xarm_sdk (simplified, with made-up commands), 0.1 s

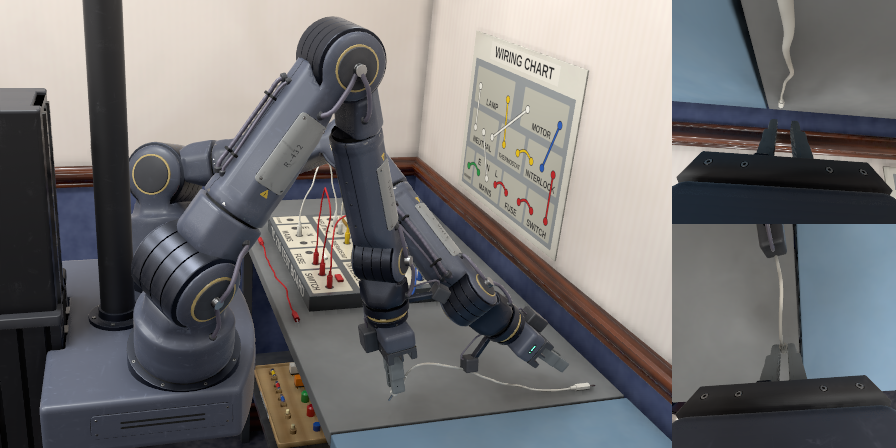R 392 -142 60, 19 0 -98, 2 -100 0, 11. L 684 -131 64, 81 1 -59, -1 100 0, 19. Base. Camera -14 -1137 750, 26 89 -37, 96 -26 6
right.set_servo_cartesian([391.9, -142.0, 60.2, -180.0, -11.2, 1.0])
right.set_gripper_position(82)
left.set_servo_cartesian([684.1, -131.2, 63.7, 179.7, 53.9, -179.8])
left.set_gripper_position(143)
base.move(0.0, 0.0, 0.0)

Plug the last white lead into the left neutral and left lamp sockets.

right.set_servo_cartesian([393.4, -141.0, 60.7, -180.1, -11.7, 1.0])
right.set_gripper_position(0)
left.set_servo_cartesian([683.3, -137.2, 48.9, 179.5, 55.0, -179.8])
